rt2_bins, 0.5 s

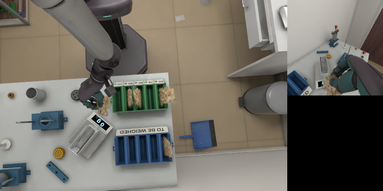R 473 23 307, 45 12 -89, 26 -96 1, 2, tips 16 38 124, 20 55 126, 4 54 126, -12 48 122, -28 50 110. Base. Camera 522 196 1037, -10 1 -99, 6 100 0

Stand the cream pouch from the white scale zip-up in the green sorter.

0 109 146 96 129 128 152 255 128 128 128 128 128 128 128 128 128 128 128 128 128 128 128 128 128 128
